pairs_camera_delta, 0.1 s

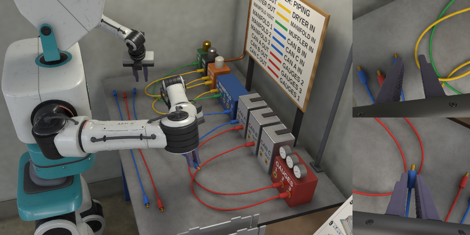R 57 143 1224, 25 92 30, -83 36 -42, 14. L -155 -176 1681, 2 47 88, 100 -1 -2, 29. Base. Camera 1815, 0 -79 -61

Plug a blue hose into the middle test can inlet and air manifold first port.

R: position x=+0 y=+0 z=+0 grip=-14 | L: position x=-31 y=+12 z=+12 rotation rx=+0.4 ry=-1.7 rz=-0.5 | base forward=+0 left=+0 turn_left=+0.0
